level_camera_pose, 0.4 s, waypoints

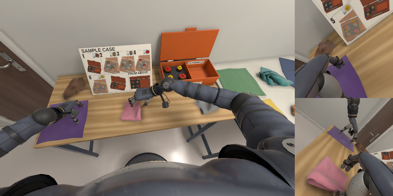R -53 598 325, -28 96 -2, -96 -28 -8, 55, tips 15 12 124, 24 81 125, 6 82 125, -10 40 66, -21 39 60. L -401 618 278, 0 100 0, 14 -1 -99, 90, tips 15 6 124, 24 -100 126, 6 -99 126, -10 -41 66, -21 -39 59. Base. Head -8 58. Camera 1525, 0 85 53, 100 0 0
R487649331472596498404472492055t500500500i500500500m500500500r500500500l500500500 L400654320500600500514499401090t500500500i500500500m500500500r500500500l500500500 B500500500 E500500

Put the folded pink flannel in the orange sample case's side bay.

R486664330480598499402480494055 L400654320500600499514499401090i500501500
